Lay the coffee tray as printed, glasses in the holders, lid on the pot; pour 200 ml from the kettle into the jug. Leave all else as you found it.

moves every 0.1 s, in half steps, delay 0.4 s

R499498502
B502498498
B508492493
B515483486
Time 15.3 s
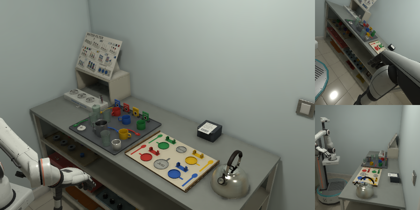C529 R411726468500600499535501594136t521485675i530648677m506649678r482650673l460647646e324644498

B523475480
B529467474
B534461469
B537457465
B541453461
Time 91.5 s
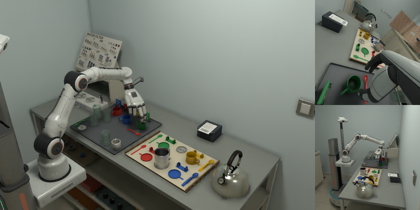C529 R463752674502600500541499409074t521519677i533614678m509614678r486557593l470555584e390667619

R473514526503510504500
R490508511
hold
hold
R499498497
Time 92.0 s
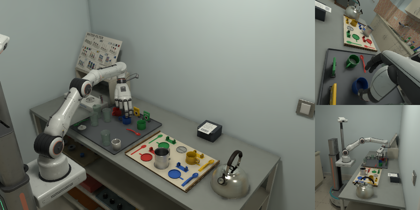C529 R446755693501600499517499401074t521519677i533614678m509614678r486557593l470555584e390682632

R499500497
R498512495
R498526495500502500500
R498534495
R498534495
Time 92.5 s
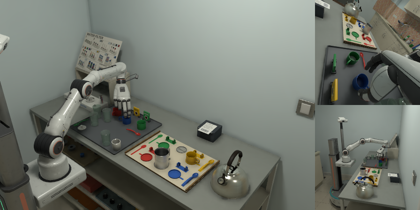C529 R445755694500600500516500401074t521519677i533614678m509614678r486557593l470555584e390682633

R498528495
R499520497
R499510497
hold
hold
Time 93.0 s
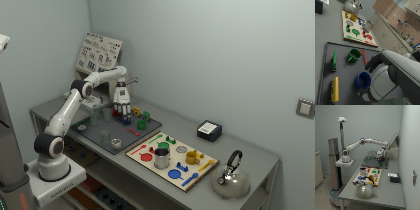C529 R445763693500600500515500401074t521519677i533614678m509614678r486557593l470555584e390683633

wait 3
R502498496
R503498495
R503498495
hold
hold
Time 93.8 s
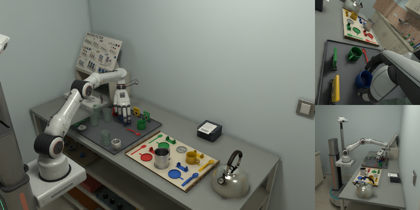C529 R444766693500600500516500401074t521519677i533614678m509614678r486557593l470555584e390683633

Rt500502500i500498500m500498500
Rt500505500i500495500m500495500
Rt500505500m500495500
Rt500505500i500495500m500495500
Rt500504500i500495500m500495500
Rt500504500i500495500m500495500
Rt500504500i500495500m500495500
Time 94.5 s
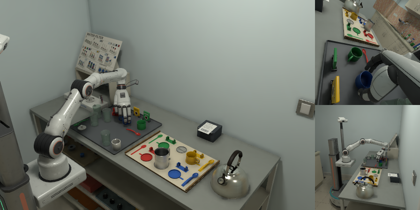C529 R445766693500600500516500401066t521523677i533610678m509610678r486557593l470555584e390683633

Rt500504500i500495500m500495500
Rt500499500i500495500m500500499
Rt500505499i500498499m500498499
Rt501513498i500496499m500495499r500501496l500501497
Rt501521496i499493498m500491498r500500496l501500496
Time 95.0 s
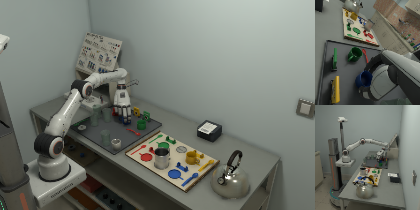C529 R445766693500600500516500401056t522526677i533603678m509604678r486557593l470555584e390683633

Ri499491499r500500496l501501496
R499486497i499490498m500490497r500500496l501501496
R500470496r500500496
R506452489500494500500r500501496l500501497
R512440477500488500500t502519497r499501496l500501497
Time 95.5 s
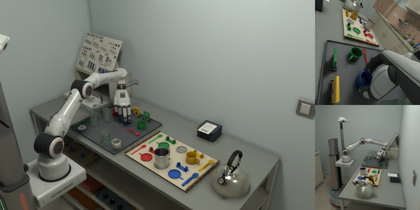C529 R445765693500600500516500401053t521529676i534602678m509603678r486557589l470556580e390683633

R522440457500480500500
R535450437500470500500r499501496l500501497
R542462425500462500500
R544468419500458500500l500501497
R547474414498456499500r500502498
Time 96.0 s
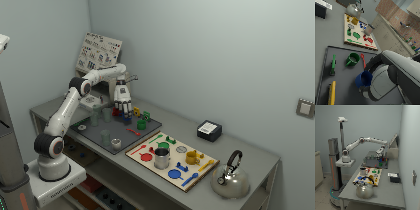C529 R448753688500600500525500403053t521528676i534602678m509603678r486558583l470558576e389674627

R549478410498456499500
R554478402499450497500
R559478395501446498500
R560476389501444498500
R563476388499442497500
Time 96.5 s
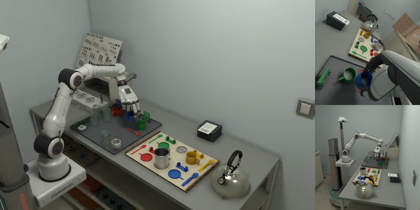C529 R460745667499600500560501420053t521528676i534602678m509603678r486560580l469559572e383654605

R563476388499442497500
R563476388501444498500
R555476398502448496500
R550478409500452496500
R546482420500458496500
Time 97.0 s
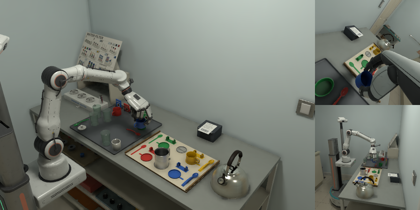C529 R478739634498600500595502469053t521528676i534602678m509603678r486560580l469559572e372642578

R541484429502466496500
R538484436501470498500
R535484442499470497500
R533486445499472497500
R530488446501472498500
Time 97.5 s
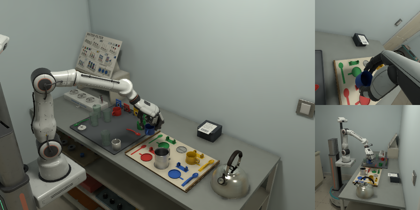C529 R489735614499600500600501506053t521528676i534602678m509603678r486560580l469559572e366641567

R531488444501472498500
R532486442501470498500
R535486437501468498500
R537486434501464498500
R543484426500460500500t503519496r500501499
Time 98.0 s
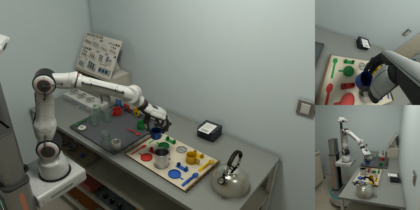C529 R498732598500600500594500533053t521528676i534602678m509603678r486560580l469559572e370641566

R549484415500456500500
R553498408500452500500
R553518408500452500500
R547548419500456500500
R538578432500464500500
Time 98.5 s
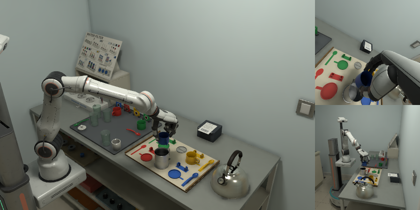C529 R509728579500600500576500565053t522528676i534602678m509603678r486561579l469559572e386645562

R524596454498474499500
R511600474498486499500
R504580488498494499500
R500554496
R497524501
